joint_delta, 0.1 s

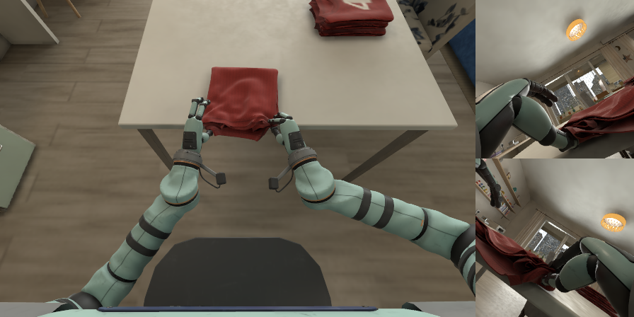R joints 26 45 -56 120 -42 -58 119, 482 -93 26, 73 34 -59, 61 6 79, 0, tips 13 30 105, 18 43 106, 3 42 106. L joints 4 12 -32 115 -69 -31 101, 488 73 47, 84 -28 -47, -52 -13 -85, 61, tips 13 -2 105, 18 -75 105, 4 -76 105. Torso joints 184. Base. Head 0 54. Camera 165 -1 498, 41 0 -91, 0 -100 0

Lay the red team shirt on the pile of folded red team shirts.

Rt507544472i496470481m501484490 L502501501503532496475492t500496500i500506500m500505500 B500500500
